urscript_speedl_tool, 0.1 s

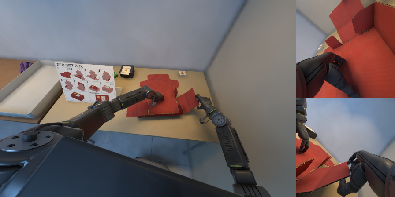R 323 571 387, -13 79 60, -16 -61 78, 27, tips 12 13 90, 13 68 91, 5 37 62, -8 34 55, -18 33 50. L 80 679 457, 0 100 1, -86 0 -51, 81, tips 13 11 103, 18 -89 104, 3 -90 105, -11 -90 102, -24 -88 86. Base. Head 16 54. Camera 1473, 0 81 59, 100 0 0

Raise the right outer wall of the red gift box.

speedl(in_tool([0.137, 0.059, -0.034, 0.00, 0.00, 0.00]), a=5) # right
rq_move(170) # right
set_thumb([0.000, 0.000, 0.000]) # right
set_index([0.000, 0.000, 0.000]) # right
set_middle([0.000, 0.000, 0.000]) # right
set_ring([0.000, 0.000, 0.000]) # right
set_little([0.000, 0.000, 0.000]) # right
speedl(in_tool([-0.003, 0.002, 0.001, 0.00, 0.00, 0.00]), a=5) # left
rq_move(25) # left
set_thumb([0.000, 0.000, 0.000]) # left
set_index([0.000, 0.000, 0.000]) # left
set_middle([0.000, 0.000, 0.000]) # left
set_ring([0.000, 0.000, 0.000]) # left
set_little([0.000, 0.000, 0.000]) # left
set_base([0.000, 0.000, 0.00])
set_head([0.00, 0.00])
